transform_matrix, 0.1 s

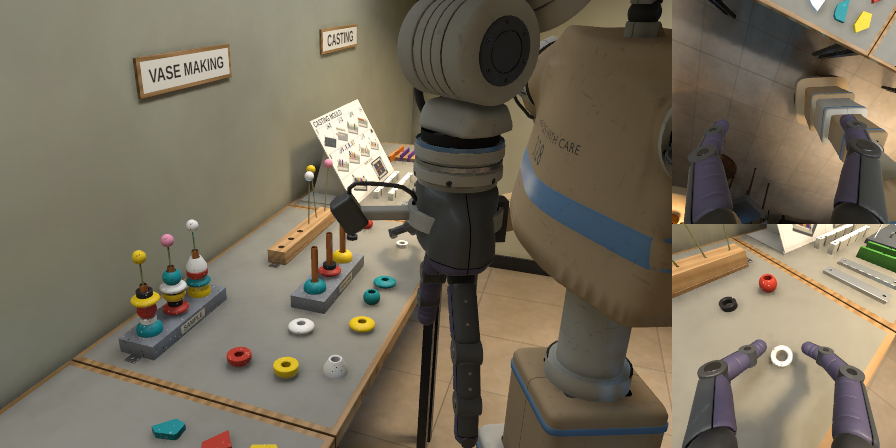R 197 -656 40, 28 -77 -58, -94 -34 0, 41, tips 0 -29 146, 0 29 147. L 323 368 371, 0 0 -100, 0 -100 0, 126, tips 0 75 146, 0 -74 147. Base. Camera 418 744 640, -3 -93 -38, -100 3 -1
right matrix: 0.192 -0.942 0.276 0.197 -0.543 -0.337 -0.770 -0.656 0.818 -0.002 -0.576 0.040; gripper: 0.041; thumb: 0.000 -0.029 0.146; index: 0.000 0.029 0.147
left matrix: 1.000 0.001 -0.002 0.323 0.001 -1.000 -0.001 0.368 -0.002 0.001 -1.000 0.371; gripper: 0.126; thumb: 0.000 0.075 0.146; index: 0.000 -0.074 0.147
base: 0.000 0.000 0.000

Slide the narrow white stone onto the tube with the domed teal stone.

right matrix: 0.193 -0.941 0.276 0.199 -0.543 -0.337 -0.769 -0.656 0.817 -0.001 -0.576 0.018
left matrix: 1.000 0.001 -0.003 0.323 0.001 -1.000 0.000 0.367 -0.003 0.000 -1.000 0.371
